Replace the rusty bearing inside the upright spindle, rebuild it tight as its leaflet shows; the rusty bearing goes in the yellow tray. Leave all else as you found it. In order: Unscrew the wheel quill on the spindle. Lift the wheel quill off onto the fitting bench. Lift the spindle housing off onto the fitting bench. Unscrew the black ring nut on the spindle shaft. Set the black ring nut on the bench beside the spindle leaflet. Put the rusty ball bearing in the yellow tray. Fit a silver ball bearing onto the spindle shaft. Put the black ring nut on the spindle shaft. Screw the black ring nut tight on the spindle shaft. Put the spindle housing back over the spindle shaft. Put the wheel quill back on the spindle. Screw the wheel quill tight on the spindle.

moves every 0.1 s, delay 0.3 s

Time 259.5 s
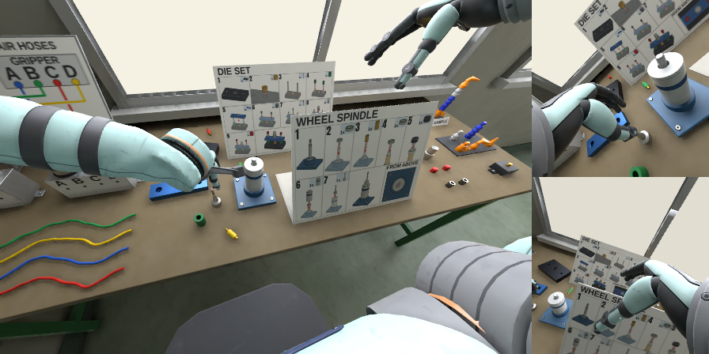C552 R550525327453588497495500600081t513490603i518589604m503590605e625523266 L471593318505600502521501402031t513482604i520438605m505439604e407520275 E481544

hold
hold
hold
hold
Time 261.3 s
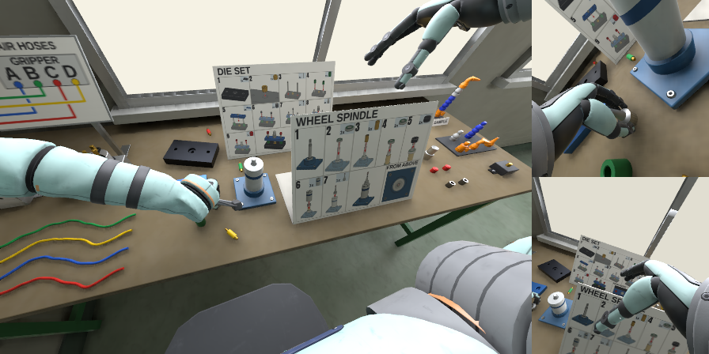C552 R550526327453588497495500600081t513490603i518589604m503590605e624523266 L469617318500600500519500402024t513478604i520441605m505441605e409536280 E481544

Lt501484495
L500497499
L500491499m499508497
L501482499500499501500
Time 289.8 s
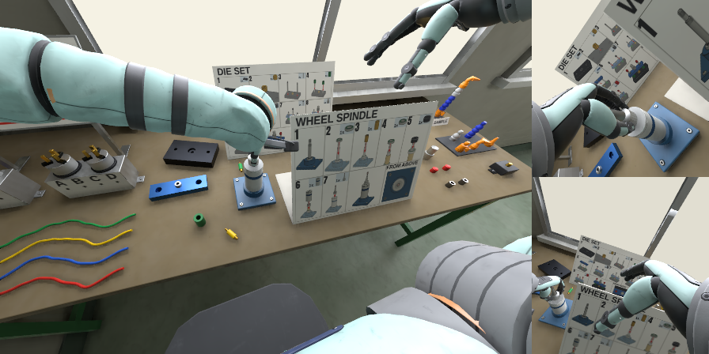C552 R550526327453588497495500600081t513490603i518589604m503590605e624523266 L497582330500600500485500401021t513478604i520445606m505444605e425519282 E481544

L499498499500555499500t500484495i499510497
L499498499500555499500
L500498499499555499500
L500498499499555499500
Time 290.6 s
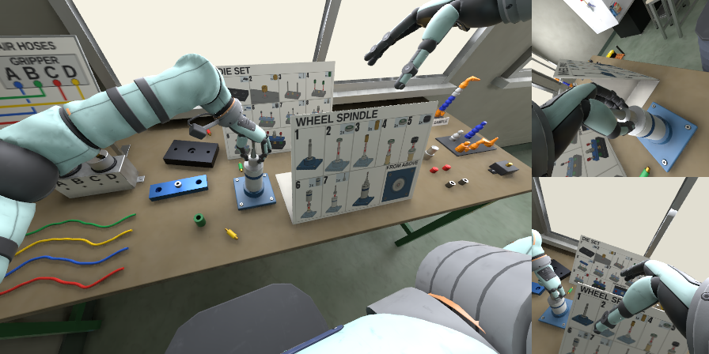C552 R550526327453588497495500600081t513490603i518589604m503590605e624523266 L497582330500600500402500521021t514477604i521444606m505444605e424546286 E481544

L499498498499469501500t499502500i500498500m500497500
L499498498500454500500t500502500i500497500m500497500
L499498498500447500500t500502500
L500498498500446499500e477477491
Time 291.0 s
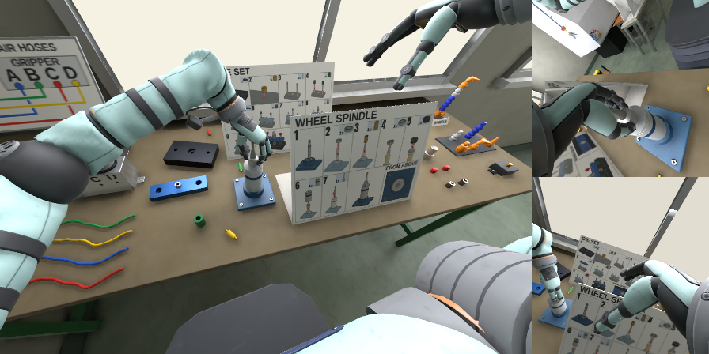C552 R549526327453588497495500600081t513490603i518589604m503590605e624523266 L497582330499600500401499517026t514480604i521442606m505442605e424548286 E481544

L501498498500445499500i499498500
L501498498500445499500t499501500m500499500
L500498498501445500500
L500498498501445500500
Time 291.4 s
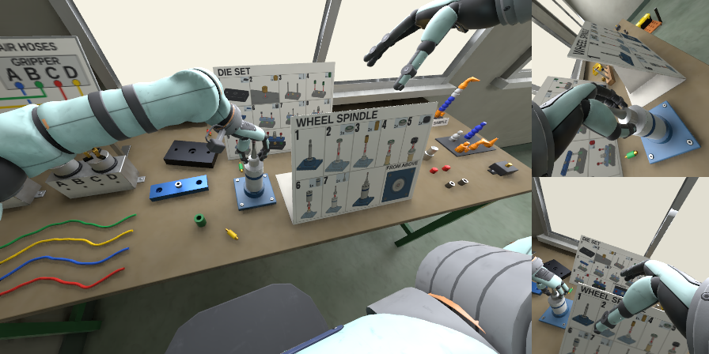C552 R550526327453588497495500600081t513490603i518589604m503590605e625524266 L497582330499600499420499440029t514482604i521440606m505440605e414538282 E481544

L500498499501445500500
L499498499500445501500
L499498499500450501500t499495500i500507499m500504500
L500497499501459501500
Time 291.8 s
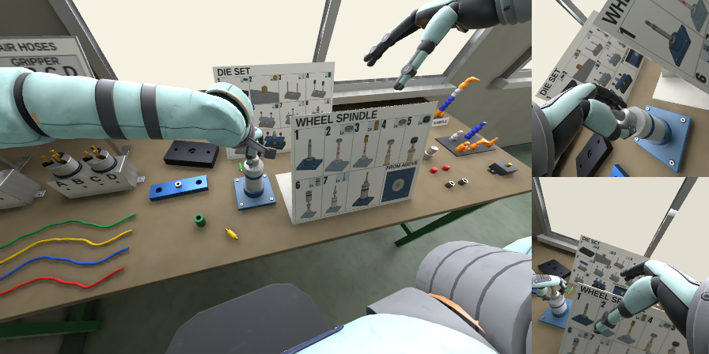C552 R550526327453588497495500600081t513490603i518589604m503590605e624524266 L497582330501600499490499400031t513482604i520439606m505440605e425522283 E481544

L499497498501480501500m500504500
L499498498500508501500t500501500i500503500m500504500
L498499498500531501500t501495499m500502499
L498499498500546500500t501488497i499505499m500505498
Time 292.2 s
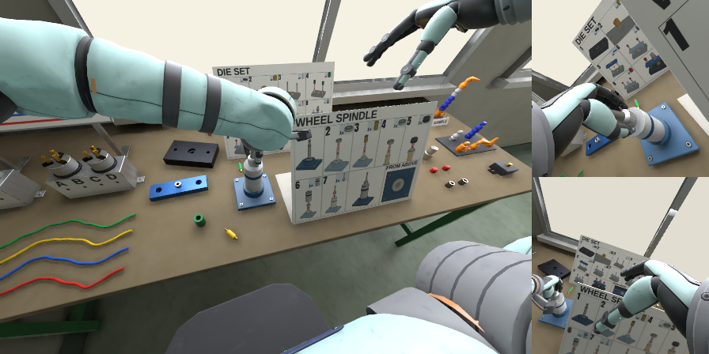C552 R549526327453588497495500600081t513490603i518589604m503590605e624523266 L497582330501600500545500411024t512480604i520444605m505442605e441513282 E481544

L499499498500553500500t502482495i499507498m500506497
L499499499500555500500t501484495i499508497
L500498499500555500500t500483495i499509497m500508497
L500498499500555499500
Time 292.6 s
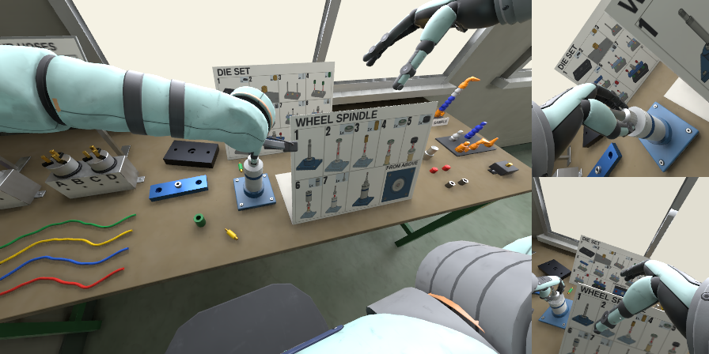C552 R549526327453588497495500600081t513490603i518589604m503590605e624523266 L497582330500600499485499401021t513478604i520444605m505444605e424523283 E481544

L499498500500555499500m500508498
L499498500500555499500
L500498499499554499500
L500498499499555499500
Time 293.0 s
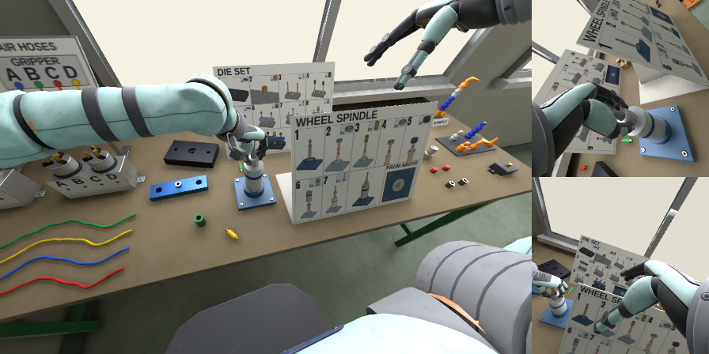C552 R550526327453588497495500600081t513490603i518589604m503590605e625524266 L497582330499600500417499445020t513477604i521445605m505444604e414538282 E481544

L500498499499551499500t500492498i499505499m500504499
L500498499500541499500t500501500i500501500m500501500
Li500499500m500499500
L500498498500492500500t499502500i500499500m500498500
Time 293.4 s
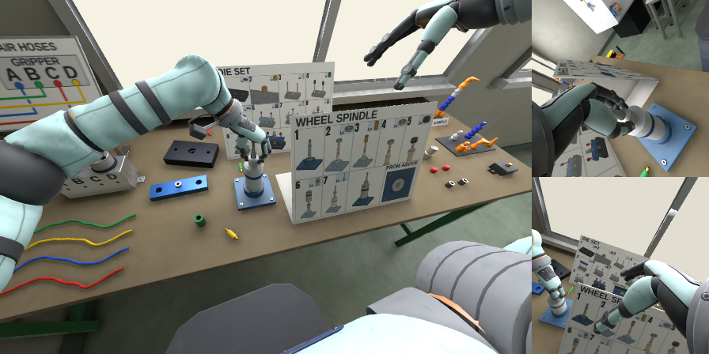C552 R550526327453588497495500600081t513490603i518589604m503590605e624523266 L497582330500600500402500522021t514477604i521444605m505444605e425548286 E481544

L499499498499469501500t499502500i500498500m500497500
L499499498500454501500t499502500i500497500m500497500
L499498498500447500500
L500497498500446499500
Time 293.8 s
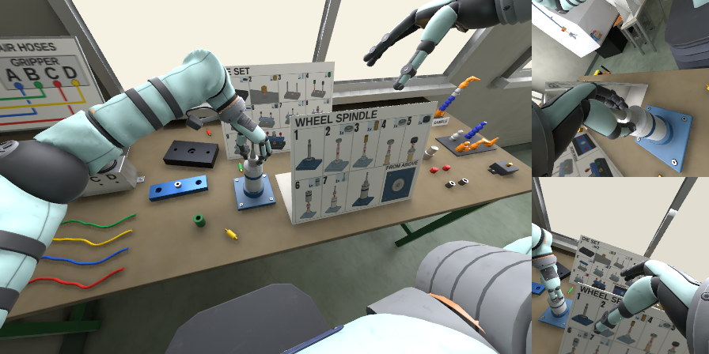C552 R549526327453588497495500600081t513490603i518589604m503590605e624523266 L497582330499600500401499517025t514480604i521442605m505442605e424548286 E481544

L501498498500445499500m500499500
L501498498501445499500i499499500
L500498498501445500500m500499500
L500498499500445500500
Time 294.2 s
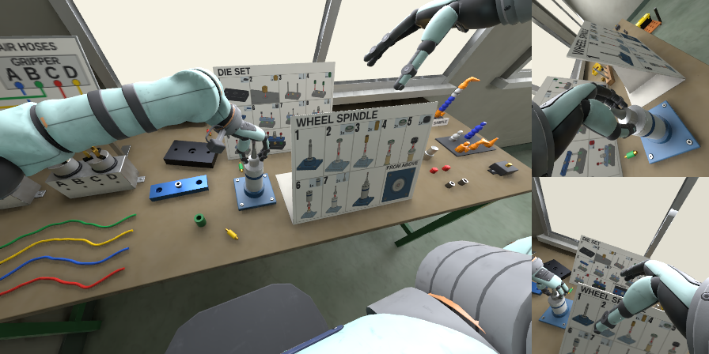C552 R550526327453588497495500600081t513490603i518589604m503590605e625524266 L497582330499600499420499440029t514482604i521440605m505440605e414536282 E481544

L500498500501445500500
L499498499501445501500t499501500
L499497499501450501500t499495500i500505500m500505500
L500497499501459501500
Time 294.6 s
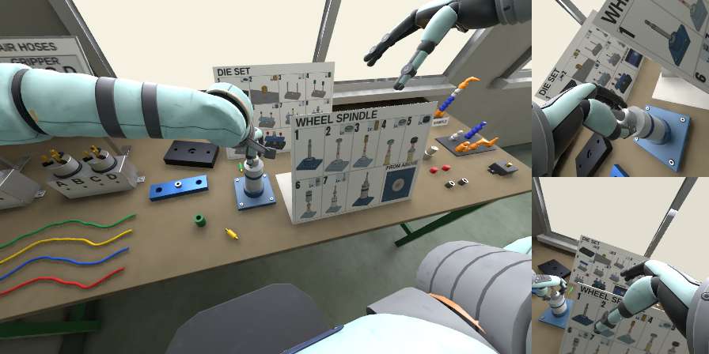C552 R550526327453588497495500600081t513490603i518589604m503590605e624523266 L497582330501600499490499400030t514482604i520439605m505439605e426520282 E481544

L499498498500472501500i500505500m500505500
L499498498500487501500t500498500i500501500m500500499
L499498499t501493498i499503499m500503498
Lt502486496i499506498m499507497
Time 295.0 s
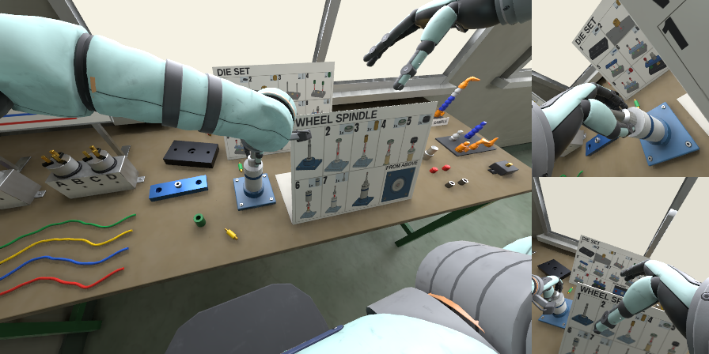C552 R549526327453588497495500600081t513490603i518589604m503590605e624523266 L497582330501600500549499413024t512479605i520443605m506443606e443512281 E481544

Lt502483495i499507498m499508498
L499498499500508501500
L499498499500521500500t502483495i499508498m500508497
L499498499500534500500t501483495
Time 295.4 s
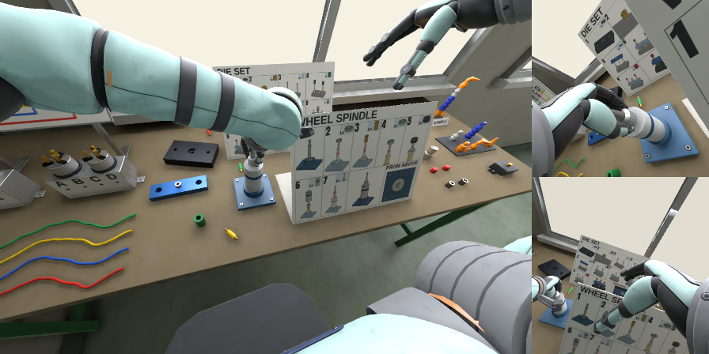C552 R549526327453588497495500600081t513490603i518589604m503590605e624523266 L497582330500600500552500414021t513478604i520445605m505444605e445511281 E481544

L498498499500546500500
L499498498500552499500
L499498499500555499500
L499498499500555499500
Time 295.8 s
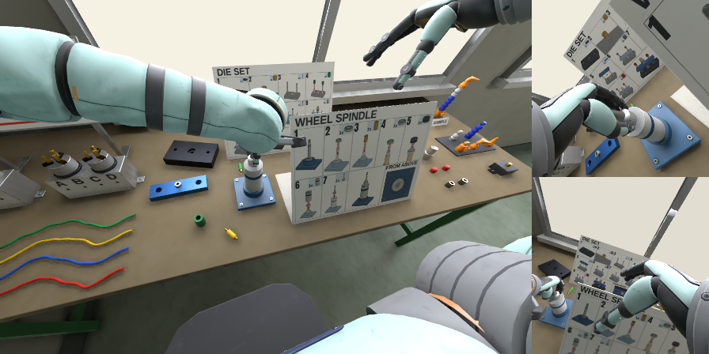C552 R549526327453588497495500600081t513490603i518589604m503590605e624523266 L497582330499600500505500400021t513478604i520445605m505444605e430518282 E481544

L499498499500555499500
L499498499500555499500
L499498500500555499500
L499498500500555499500
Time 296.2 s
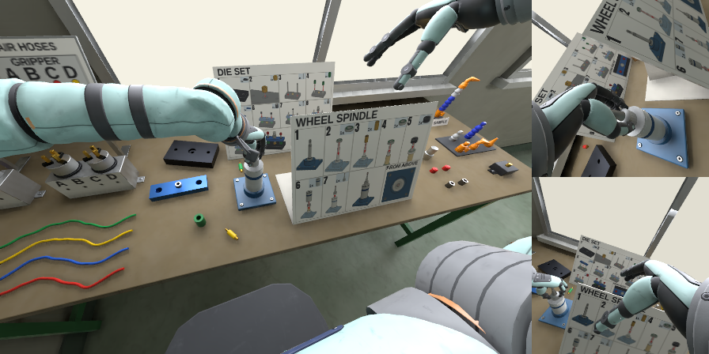C552 R550526327453588497495500600081t513490603i518589604m503590605e624524266 L497582330499600499430499429021t514478604i520445605m505444605e414533282 E481544

L499498500500555499500t498483495m500507498
L500498499499550499500t499492498i499504499m500504499
L500498499499541499500t500501500i500501500m500501500
Lt500502500i500499500m500500499
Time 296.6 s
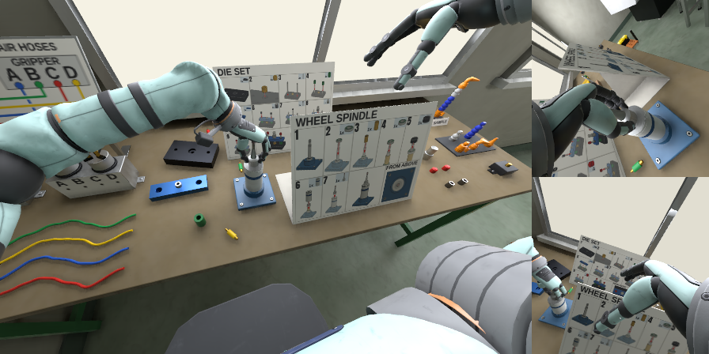C552 R550526327453588497495500600081t513490603i518589604m503590605e624524266 L497582330499600500400499503021t515477604i520444605m505444605e420547285 E481544

L500498499500492500500t499502500i500499500m500499500
L499498498500469501500t499502500i500499500m500498500
L499498498500454501500t499502500i500498500m500497500
L499498498501447500500i500498500m500497500
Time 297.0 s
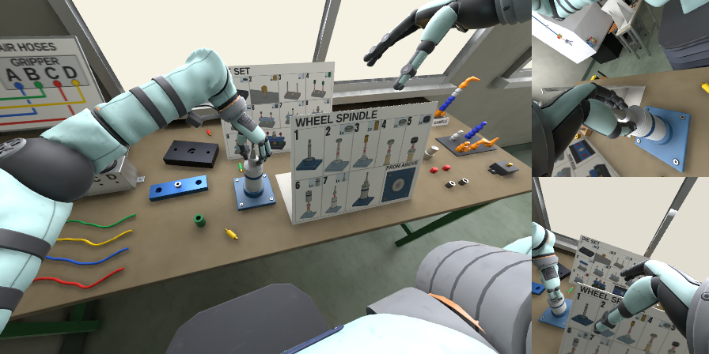C552 R549526327453588497495500600081t513490603i518589604m503590605e624523266 L497582330500600500405500531025t515480604i520442606m505443605e427548286 E481544

L500498498501445499500m500499500e476467489
L501498498500446499500
L501498498500446499500t499500500i500499500m500499500
L500498498501445499500
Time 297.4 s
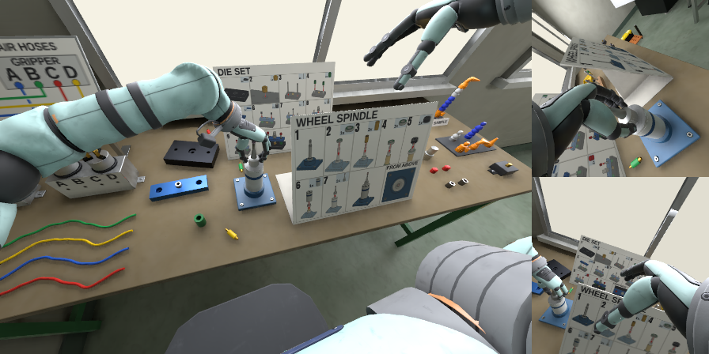C552 R550526327453588497495500600081t513490603i518589604m503590605e625524266 L497582330499600500410499457029t514482604i520440606m505440605e414539282 E481544

L500498498501445500500
L500498499501445500500t499500500
L500497499501445500500
L499497499501449501500t499495500i500506500m500504501
